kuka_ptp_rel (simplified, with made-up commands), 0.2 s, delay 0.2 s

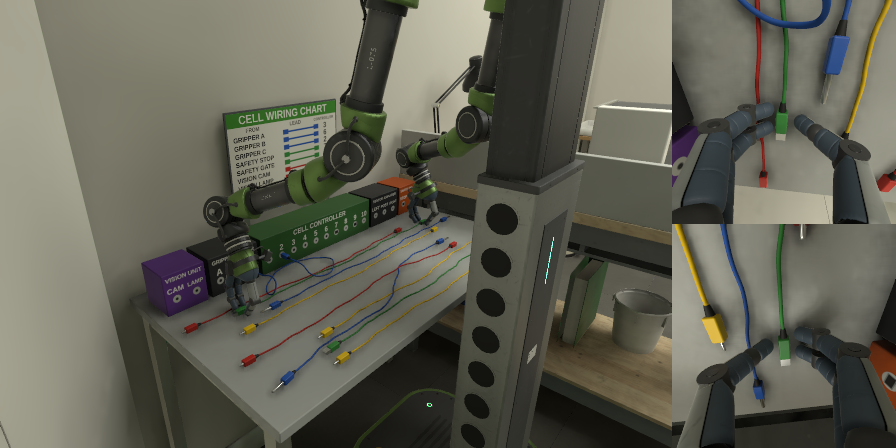R joints 18 1 69 -14 -104 -18, 365 -346 818, 7 -5 -100, 100 4 7, 23, tips 0 -20 145, 12 19 146, -12 20 147. L joints 28 5 65 -19 -101 -27, 360 414 818, 7 5 -100, -100 3 -6, 22, tips 0 20 145, 12 -19 147, -12 -19 146. Torso joints 826. Base. Camera -441 893 1397, 65 -65 -38, -71 -70 -2

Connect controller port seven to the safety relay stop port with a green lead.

R: PTP_REL {A1 -0.07, A2 0.15, A3 -0.22, A4 0.04, A5 0.04, A6 0.08}
R: GRIP(14.5)
R: SET_thumb({thumb_x 0.0, thumb_y 3.8, thumb_z 0.4})
R: SET_index({index_x 0.0, index_y -4.7, index_z 0.0})
R: SET_middle({middle_x 0.0, middle_y -5.9, middle_z -0.1})
L: PTP_REL {A1 -0.03, A2 0.05, A3 -0.06, A4 0.01, A5 -0.02, A6 0.03}
L: GRIP(14.9)
L: SET_thumb({thumb_x 0.0, thumb_y -3.7, thumb_z 0.4})
L: SET_index({index_x 0.0, index_y 5.1, index_z 0.1})
L: SET_middle({middle_x 0.0, middle_y 4.1, middle_z 0.1})
